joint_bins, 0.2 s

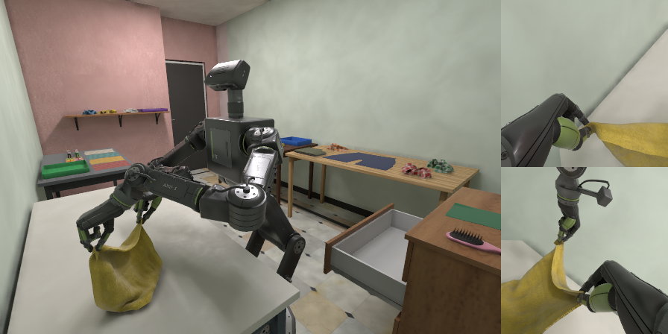R joints 52 28 -87 131 -15 -91 81, 427 -7 969, 52 12 -85, 84 15 53, 0, tips 15 41 125, 16 54 126, 6 45 63, -10 43 56, -22 42 51. L joints 67 42 -68 105 40 -69 49, 571 146 999, 17 0 -99, -96 22 -16, 0, tips 15 -42 122, 17 -57 124, 6 -45 63, -10 -43 56, -22 -42 51. Torso joints 461. Base. Camera 566 848 1370, -56 -78 -27, -81 59 -2

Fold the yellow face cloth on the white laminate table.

139 146 148 141 166 137 124 0 128 128 128 128 128 128 128 128 128 128 128 128 128 128 128 132 133 130 146 128 116 135 0 128 128 128 128 128 128 128 128 128 128 128 128 128 128 128 129 128 128 128
